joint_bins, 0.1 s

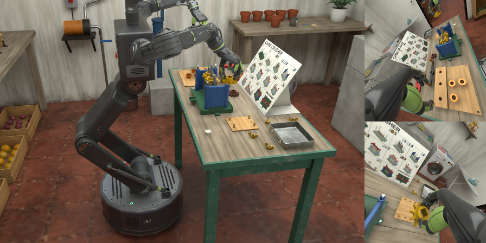R joints -17 114 29 129 80 -71 71, 408 -322 1045, -2 -2 -100, 96 -27 -2, 30, tips 15 25 124, 24 69 125, 6 69 125, -10 43 56, -22 42 51. L joints 113 75 -97 95 122 -77 -40, 439 337 1060, -1 0 -100, -47 88 1, 45, tips 15 -17 124, 24 -77 125, 6 -77 125, -10 -40 66, -21 -39 60. Torso joints 381. Base. Camera -100 -1620 1615, 19 84 -50, 98 -22 0

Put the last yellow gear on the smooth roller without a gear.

122 148 137 131 135 127 156 40 128 128 128 128 128 128 128 128 128 128 128 128 128 128 128 128 128 128 128 128 128 128 120 128 128 128 128 128 128 128 128 128 128 128 128 128 128 128 128 128 128 128
